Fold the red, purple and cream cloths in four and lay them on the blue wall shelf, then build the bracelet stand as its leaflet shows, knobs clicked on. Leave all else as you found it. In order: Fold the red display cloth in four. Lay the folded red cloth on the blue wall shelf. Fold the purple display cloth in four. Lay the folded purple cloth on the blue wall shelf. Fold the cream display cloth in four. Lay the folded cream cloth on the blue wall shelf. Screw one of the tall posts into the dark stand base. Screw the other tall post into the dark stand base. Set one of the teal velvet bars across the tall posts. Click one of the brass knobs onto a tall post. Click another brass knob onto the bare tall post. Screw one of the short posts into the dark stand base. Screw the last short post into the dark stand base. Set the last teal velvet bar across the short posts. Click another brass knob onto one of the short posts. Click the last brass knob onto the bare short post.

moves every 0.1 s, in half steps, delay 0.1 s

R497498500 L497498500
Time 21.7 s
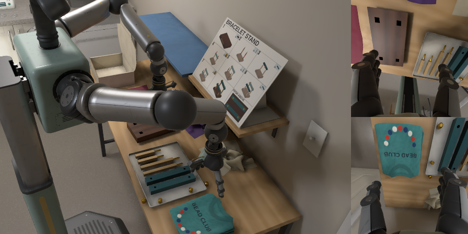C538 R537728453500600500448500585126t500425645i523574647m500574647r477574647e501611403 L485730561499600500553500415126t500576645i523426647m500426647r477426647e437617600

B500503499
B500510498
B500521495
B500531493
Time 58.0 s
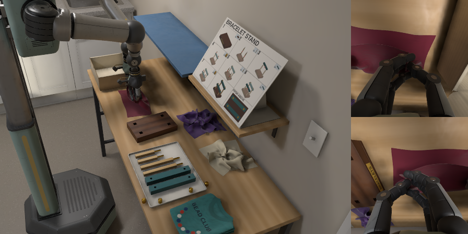C538 R449756622500600500463500593000t500494644i523497643m500510648r477494643e458635565 L438756659500600500463500593000t500502644i523503643m500486649r477504643e396633695

R471522492 L473522494500502500500
R477522492500502500500 L476524494
R476524494 L480524495
R479526494 L480524495500502500500
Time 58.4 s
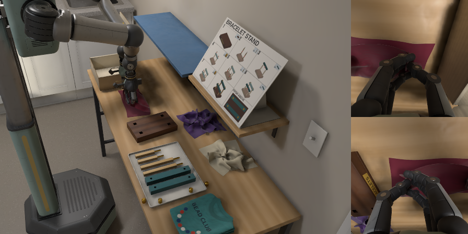C538 R444762621500600500464500593000t500494644i523497643m500510648r477494643e456639565 L432761658500600500464500593000t500502644i523503643m500486649r477504643e395637695

R481526493 L480526495
R481528493 L483528495
R486524495501502499500e489532495 L486524495
R489520495e490532490 L487518496
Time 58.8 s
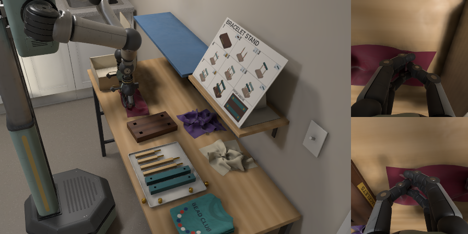C538 R440768620500600500464500593000t500494644i523497643m500510648r477494643e454644566 L429767657500600500465500594000t500502644i523503643m500486649r477504643e393641695

R491514495 L493514496
R494508497 L496508496
hold
hold
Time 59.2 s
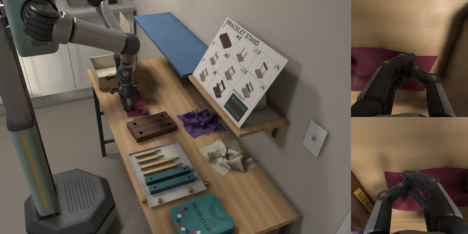C538 R438771619500600500465500594000t500494644i523497643m500510648r477494643e452649565 L427770657500600500465500594000t500502644i523503643m500486649r477504643e393643694

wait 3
R501498496t500511494i500502501m500489495r500503501 L499500501t500490494i500498500m500515494r500498500
R501498493t500498498i500513503m500500497r500515503 L497500503t500504499i500487503m500504497r500486503
R501498493t500483500i500523503m500512498r500526504 L496498504t500520501i500477503m500492497r500478503
R501498493t500477501i500523502m500516499r500528503 L497498503t500526502i500477503m500487498r500474503
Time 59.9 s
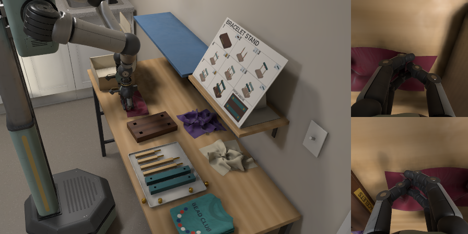C538 R439771619500600500465500594000t500494644i523500644m500511648r477498644e453649564 L427770657500600500465500594000t500503644i523500644m500486649r477501644e393643694

R501498493t500479501i500519501m500515500r500521501 L499498504t500524501i500481501m500486499r500479501
R501498493t500488500 L497498503t500514500m500492500
R501498493t500495500m500503500 L497498503t500506500r500494500
R501500493 L497498503
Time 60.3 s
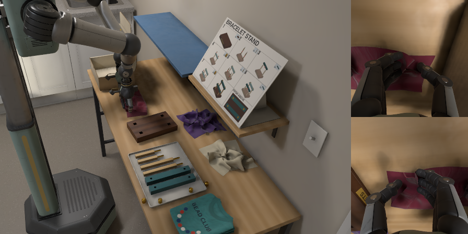C538 R439771618500600500465500594035t500473645i523524646m500526647r477525646e453648563 L427770658500600500465500594036t500527645i523476647m500474647r477475646e392643695

R501500493 L496498504
R500498492 L497498503
R501498493 L497498503
R501498493 L499498504
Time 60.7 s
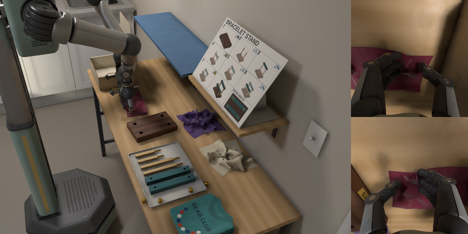C538 R440771617500600500465500594037t500472645i523527647m500527647r477527646e454648562 L426770660500600500465500594038t500529645i523473647m500473647r477473646e391643696

hold
R500498497
hold
hold
hold
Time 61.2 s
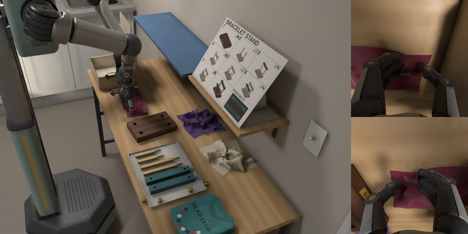C538 R440771616500600500465500594037t500472645i523527647m500527647r477527646e454648562 L426770660500600500465500594038t500529645i523473647m500473647r477473646e391642696

R500496497 L497496497
R498492496 L497492497
R498488496 L499486499
R499482499 L500482500
R499476499 L499476499
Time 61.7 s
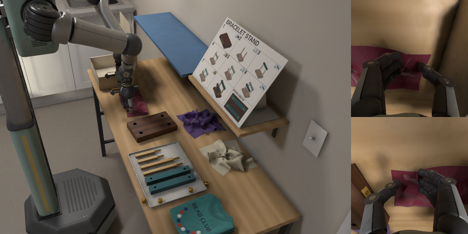C538 R440769616500600500465500594037t500472645i523527647m500527647r477527646e455647561 L426768660500600500465500594038t500529645i523473647m500473647r477473646e391642696

R499472499 L497470497
R497468497 L500468497e506476505
R498468496 L499468499
R500470497 L499470499
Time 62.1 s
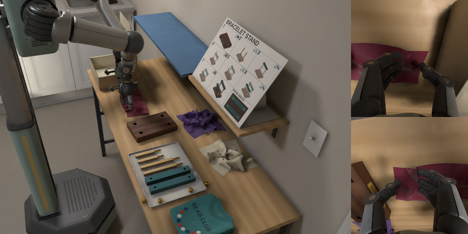C538 R440763616501600500465500594037t500472645i523527647m500527647r477527646e457644560 L426762660500600500465500594038t500529645i523473647m500473647r477473646e391638698

R499470499 L499470499
R499474499 L500474497
R497478497 L499478499
R498486496 L497486497
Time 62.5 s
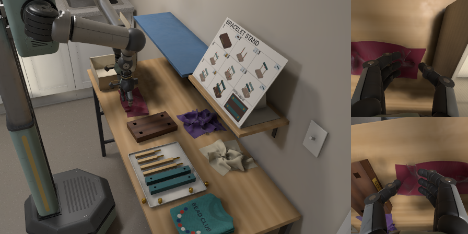C538 R440757616500600500465500594037t500472645i523527647m500527647r477527646e459641559 L426756660500600500465500594038t500529645i523473647m500473647r477473646e390634700

R500492497 L499490499
R499496499
hold
hold
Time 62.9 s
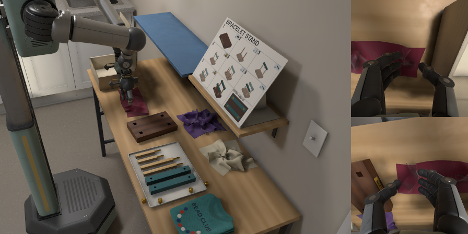C538 R440756616500600500465500594037t500472645i523527647m500527647r477527646e459640559 L426755660500600500465500594038t500529645i523473647m500473647r477473646e390632701

hold
R500494492500498500500t500496500i500504500m500504500r500504500e503490500 L500498494501502499500t500503500i500496500m500497500r500497500
R501490487500494500500t500493500i500507500m500507500r500507500 L501496493t500507500i500493500m500493500r500493500
R504482479503488500500t500490500i500510500m500510500r500510500 L507494490t500510500i500490500m500490500r500490500
R503474467503482500500t500488500i500511500m500511500r500511500 L510494487i500492500
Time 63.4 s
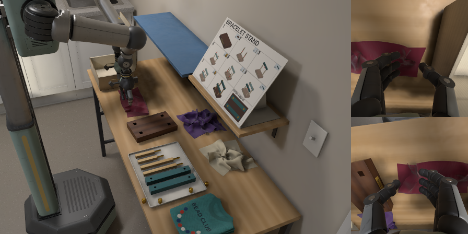C538 R440755615500600500463500593043t500469645i523530647m500530647r477530646e460638558 L426755660500600500465500594043t500531645i523470647m500470647r477470646e390632701

R507466455504478498500t500487500i500512500m500512500r500512500 L514492483m500495500r500495500
R507460446504472498500t500487500i500512500m500512500r500512500 L518492478
R505458442504470498500t500487500i500512500m500512500r500512500 L519492477500502500500
R507460440504468498500t500487500i500512500m500512500r500512500 L516492477m500499500
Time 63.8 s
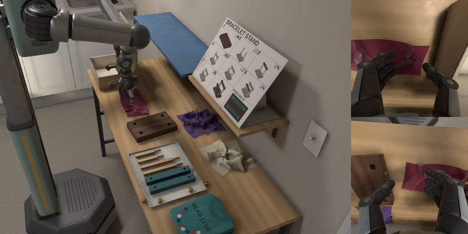C538 R442748607501600504448498586070t500456645i523543647m500544647r477544646e465632549 L430754657500600500466500594058t500539645i523463647m500463647r477463646e393632698

R507462440504468498500t500487500i500512500m500511500r500511500e519456436 L515494478
R507464440504470498500t500488500i500512500m500511500r500511500e515458434 L514496480
R508468439504470498500t500487500i500511500m500511500r500511500e511462430 L514498480
R508472439506470497500t500487500i500511500m500511500r500512500e506470423 L514498480500502500500
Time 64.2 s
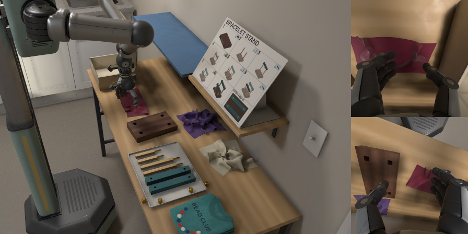C538 R444740594502600508430496571098t500442645i523558647m500558647r477558647e469623535 L433753652500600500466500594059t500539645i523463647m500462647r477463646e396633695

R505474439507472496500t500489500i500511500m500511500r500511500e499488411 L515500478
R505474436507472496500t500491500i500509500m500509500r500509500e491498398 L514500480
R505474436507470496500t500494500e484504389 L512502481500502500500
R505476436505470494500m500502500e478504389 L512504481
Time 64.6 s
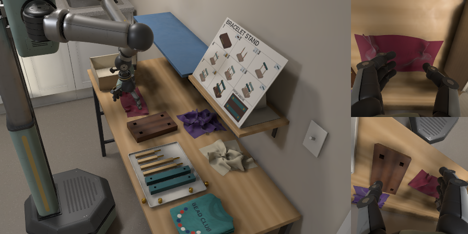C538 R446734581502599513416495554126t500428645i523573647m500572647r477572647e469619515 L437753648500600500467500594059t500539645i523463647m500462647r477463646e399634691

R507478435507470493500e471490396 L512504481
R505478436508470494500e459494392 L512504481
R505480436507470496500e449504388 L511508483500502500500
R505482433507472496500 L511508483
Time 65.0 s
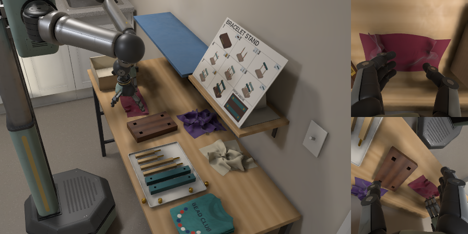C538 R448729567504598520406497533126t500424645i523574647m500574647r477574647e462618491 L440754644500600500468500595059t500539645i523463647m500462647r477463646e402635687

R504488443507476496500 L508508486
R503490459504480496500 L505504489
R501492473503486497500e466506460 L503504494
R500494486501492499500e478508474 L500502497499502499500
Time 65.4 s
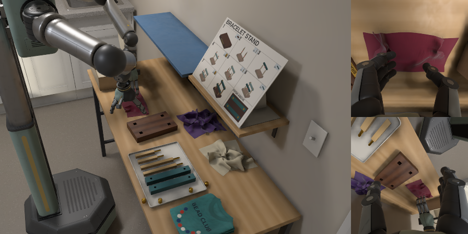C538 R450726554503597525401499515126t500424645i523574647m500574647r477574647e450618472 L443756641500600500469499595059t500539645i523463647m500462647r477463646e405637683

R498498493e490508488
Re500502500 L499498501
hold
hold
